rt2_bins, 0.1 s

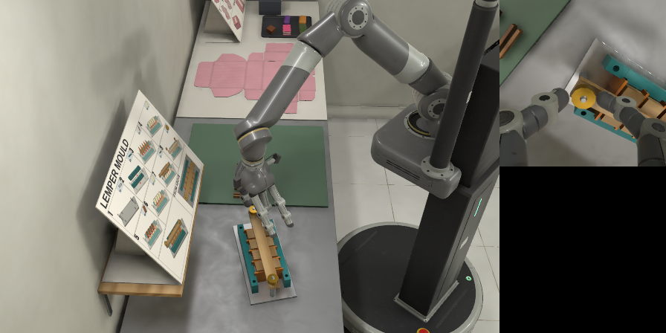R 299 530 98, 0 0 -100, -99 12 0, 32, tips 0 -29 176, 30 125 157, 0 27 178, -30 122 159. Base. Camera -472 1307 1269, 52 -52 -68, -72 -70 -2

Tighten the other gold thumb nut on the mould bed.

0 128 128 128 128 128 168 201 128 128 128 128 128 128 128 128 128 128 128 128 128 128 128
